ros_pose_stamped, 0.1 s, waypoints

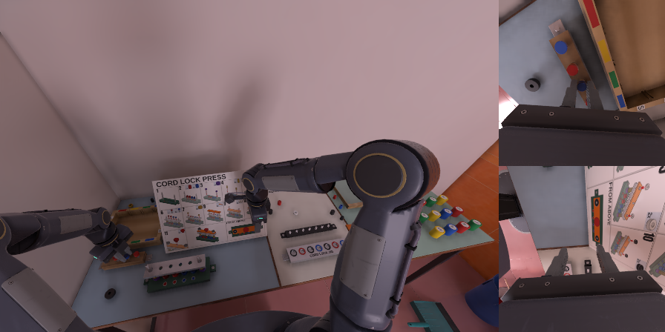R 419 -104 156, 0 0 -100, 100 0 0, 52. L 434 385 52, 0 0 -100, 86 -50 0, 17. Base. Camera 57 -14 735, 76 -14 -64, -18 -98 0
right_pose: {position: {x: 0.4187, y: -0.1044, z: 0.1563}, orientation: {x: -0.707, y: -0.707, z: 0.002, w: 0.001}}
right_gripper: {position: 0.0518}
left_pose: {position: {x: 0.4339, y: 0.3854, z: 0.0517}, orientation: {x: -0.867, y: -0.498, z: 0.002, w: 0.001}}
left_gripper: {position: 0.0165}
base: {forward: 0.0000, left: 0.0000, turn_left: 0.000}

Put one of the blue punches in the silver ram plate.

right_pose: {position: {x: 0.4185, y: -0.1043, z: 0.1562}, orientation: {x: -0.707, y: -0.707, z: 0.001, w: 0.001}}
left_pose: {position: {x: 0.4339, y: 0.3854, z: 0.0717}, orientation: {x: -0.870, y: -0.493, z: 0.000, w: 0.001}}
left_gripper: {position: 0.0005}
base: {forward: 0.0009, left: 0.0004, turn_left: 0.000}
